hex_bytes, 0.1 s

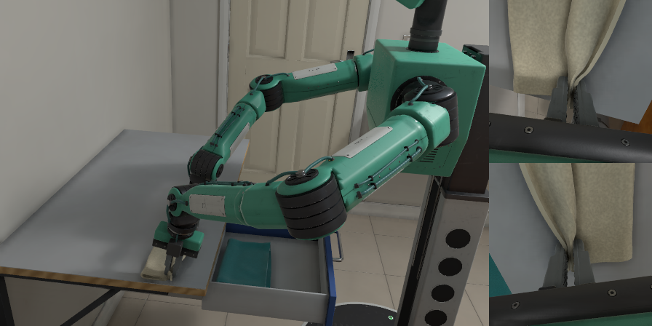R -123 707 1102, -20 98 3, -97 -20 13, 8. L -151 707 906, -20 98 3, 97 20 -13, 8. Base. Camera 1523, 2 41 91, 100 -4 0

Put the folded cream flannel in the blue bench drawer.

7F980C7A580F8087FFF3B8007EE7A17ED80C801F43800800800
